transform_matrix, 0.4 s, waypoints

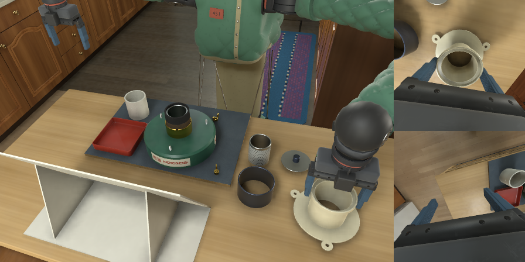R 653 -386 225, 0 0 -100, 0 100 0, 110. L 909 454 83, 0 0 -100, 0 100 0, 96. Camera 1367 336 663, -67 -29 -68, -34 94 -6
right matrix: -1.000 0.000 -0.002 0.653 0.000 1.000 0.000 -0.386 0.002 0.000 -1.000 0.225; gripper: 0.110
left matrix: -1.000 0.000 0.001 0.909 0.000 1.000 0.000 0.454 -0.001 0.000 -1.000 0.083; gripper: 0.096

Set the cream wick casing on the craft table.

right matrix: -1.000 0.000 -0.001 0.652 0.000 1.000 0.000 -0.386 0.001 0.000 -1.000 0.225
left matrix: -1.000 0.000 0.004 0.908 0.000 1.000 -0.001 0.454 -0.004 -0.001 -1.000 0.074; gripper: 0.086
